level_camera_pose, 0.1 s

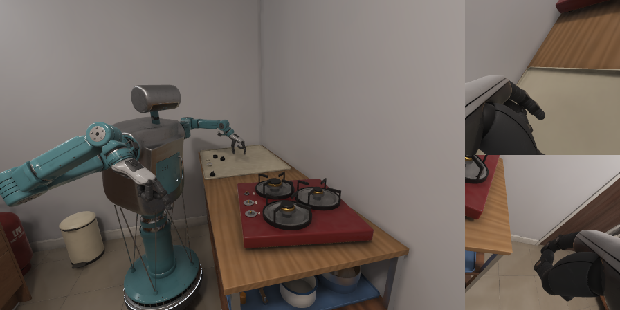R -253 297 540, 0 100 0, 88 0 -48, 0, tips 32 78 95, 29 110 121, 5 40 64. L 25 422 1450, 3 100 -2, -95 3 32, 39, tips 15 -10 125, 15 -84 126, 6 -44 74. Base. Camera 529, -1 29 96, 100 5 0
R437574385500600500588500452000t500500500i500500500m500500500 L506606613503600498405503532039t500500500i500500500m500500500 B500500500

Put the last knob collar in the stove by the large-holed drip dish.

L507608626502600499404502529039
